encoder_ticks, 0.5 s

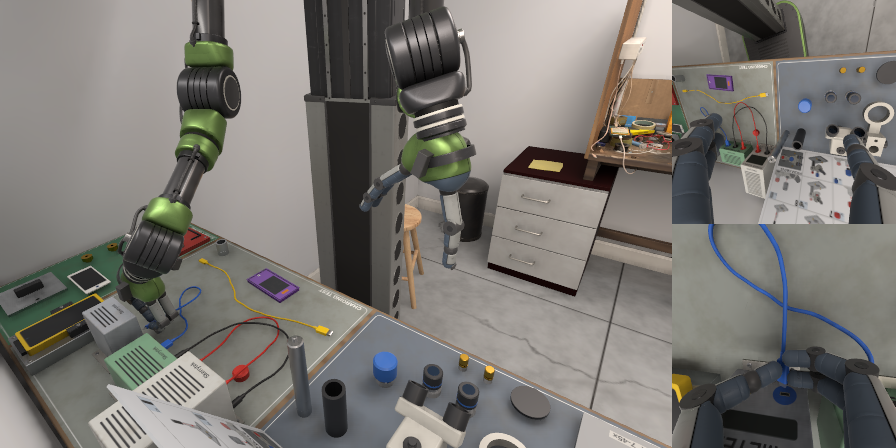R joints -15 12 49 -44 -83 -58, 454 -211 33, -3 -11 -99, 4 99 -11, 2, tips 0 -10 129, 12 7 130, -12 10 131. L joints 15 -19 131 -18 -97 -127, 330 281 299, -5 -30 -95, 31 90 -30, 126, tips 0 75 145, 12 -74 147, -12 -74 147. Torso joints 824. Base. Camera 797 415 569, -77 -42 -48, -45 89 -5
1872,2187,2600,1550,1107,1391,2,0,-10,129,12,7,130,-12,10,131,2215,1832,3541,1848,946,608,126,0,75,145,12,-74,147,-12,-74,147,824,0,0,2048

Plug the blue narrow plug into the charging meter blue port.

1872,2173,2622,1552,1108,1384,0,0,-9,129,12,7,130,-12,9,131,2215,1832,3541,1848,946,608,126,0,75,145,12,-74,147,-12,-74,147,824,0,0,2048
